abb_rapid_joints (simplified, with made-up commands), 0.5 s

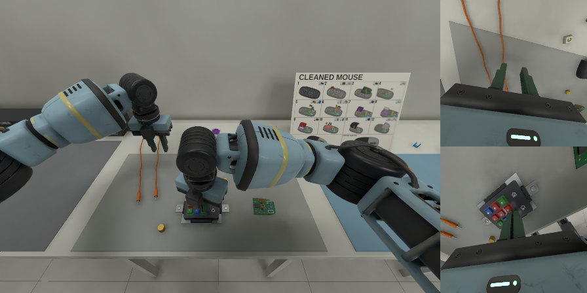R joints 109 7 -82 101 80 -97 115, 416 43 46, -1 1 -100, -39 -92 -1, 2. L joints 113 31 -76 77 81 -98 44, 611 209 80, 1 0 -100, 0 -100 0, 30. Torso joints 352. Base. Head 0 43. Camera 216 0 456, 73 0 -68, 0 -100 0
T_ROB_R: MoveAbsJ [109.1,7.4,-82.4,101.2,80.1,-97.4,115.3], v10, fine, tool0;
T_ROB_R: g_MoveTo 2.5;
T_ROB_L: MoveAbsJ [113.3,31.5,-76.0,77.3,81.0,-98.0,44.3], v10, fine, tool0;
T_ROB_L: g_MoveTo 29.9;
Set_torso [351.9];
Set_base [0.0,0.0,0.0];
Set_head [-0.1,43.0];

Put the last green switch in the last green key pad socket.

T_ROB_R: MoveAbsJ [108.8,7.2,-82.8,101.1,79.3,-97.1,115.4], v10, fine, tool0;
T_ROB_R: g_MoveTo 1.5;
Set_base [0.0,0.1,0.0];
Set_head [0.0,43.0];
